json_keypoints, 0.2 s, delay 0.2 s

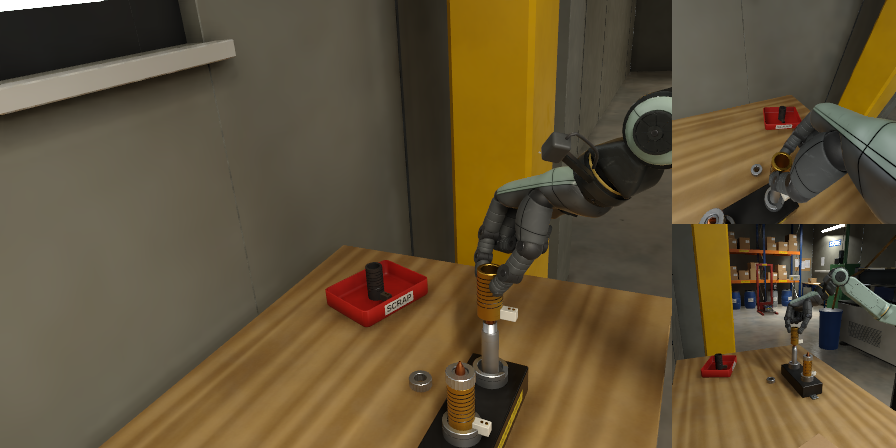R 523 -182 204, 38 27 -88, 58 -82 0, 12, tips 20 34 148, 21 78 150, 8 54 76, -13 51 67. Base. Camera 403 431 553, 44 -81 -39, -90 -43 -11
{"arm": {"points": [478.0, -215.0, 309.7, 514.1, -169.2, 203.6, 532.7, -195.4, 203.4], "thumb": [20.2, 34.3, 148.1], "index": [20.7, 77.6, 149.8], "middle": [8.3, 53.7, 76.0], "ring": [-13.4, 51.3, 67.0]}, "base": [0.0, 0.0, 0.000]}

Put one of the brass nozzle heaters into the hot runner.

{"arm": {"points": [476.8, -214.5, 282.2, 516.6, -173.7, 176.1, 528.1, -190.0, 176.1], "thumb": [23.2, 57.5, 141.0], "index": [24.1, 54.6, 142.3], "middle": [8.2, 53.7, 76.0], "ring": [-13.3, 50.4, 67.5]}}
